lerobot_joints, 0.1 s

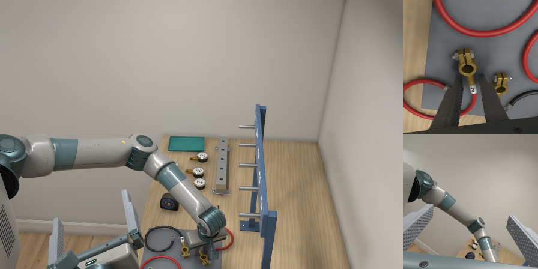R joints 57 27 -5 126 -55 76 -23, 391 -84 630, -24 97 -7, 93 25 28, 128. L joints 65 37 -88 84 -117 96 -20, 606 334 20, -13 35 -93, -94 -34 0, 28. Torso joints 754. Base. Camera 584 -683 1223, 2 82 -57, 100 -2 0
{"right_j1.pos": 57.3, "right_j2.pos": 27.5, "right_j3.pos": -4.7, "right_j4.pos": 126.0, "right_j5.pos": -55.3, "right_j6.pos": 75.7, "right_j7.pos": -22.6, "right_grip.pos": 100, "left_j1.pos": 65.3, "left_j2.pos": 36.5, "left_j3.pos": -88.1, "left_j4.pos": 83.8, "left_j5.pos": -116.6, "left_j6.pos": 95.7, "left_j7.pos": -20.0, "left_grip.pos": 22, "t1.pos": 753.5, "forward.pos": 0.0, "left.pos": 0.0, "turn_left.pos": 0.0}

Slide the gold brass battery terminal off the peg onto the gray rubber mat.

{"right_j1.pos": 57.3, "right_j2.pos": 27.5, "right_j3.pos": -4.7, "right_j4.pos": 126.0, "right_j5.pos": -55.3, "right_j6.pos": 75.7, "right_j7.pos": -22.6, "right_grip.pos": 100, "left_j1.pos": 65.5, "left_j2.pos": 36.6, "left_j3.pos": -88.1, "left_j4.pos": 84.0, "left_j5.pos": -116.5, "left_j6.pos": 95.9, "left_j7.pos": -20.0, "left_grip.pos": 26, "t1.pos": 753.5, "forward.pos": -0.2, "left.pos": -0.1, "turn_left.pos": 0.0}
